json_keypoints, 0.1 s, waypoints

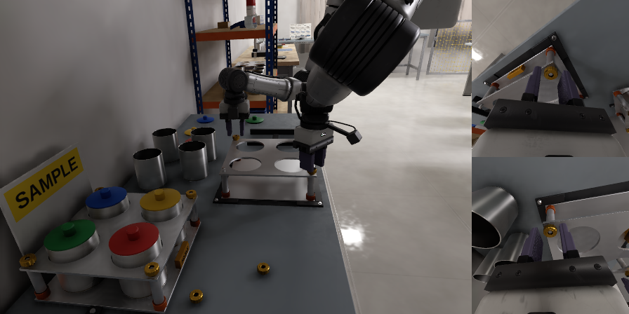R 443 -64 116, 0 0 -100, -99 13 0, 32. L 244 204 115, 0 0 -100, 78 63 0, 32. Base. Camera 421 908 471, 3 -91 -42, -100 0 -5
{"right": {"points": [442.9, -63.7, 235.8, 468.8, -67.3, 115.8, 417.1, -60.5, 115.7]}, "left": {"points": [243.6, 204.1, 234.7, 264.4, 219.8, 114.8, 223.9, 187.2, 114.7]}, "base": [0.0, 0.0, 0.000]}

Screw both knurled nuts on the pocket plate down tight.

{"right": {"points": [442.2, -64.2, 234.6, 468.3, -67.4, 114.7, 416.5, -61.0, 114.6]}, "left": {"points": [245.1, 203.9, 232.7, 249.0, 218.9, 112.7, 241.4, 187.9, 112.8]}, "base": [0.0, -0.3, 0.000]}
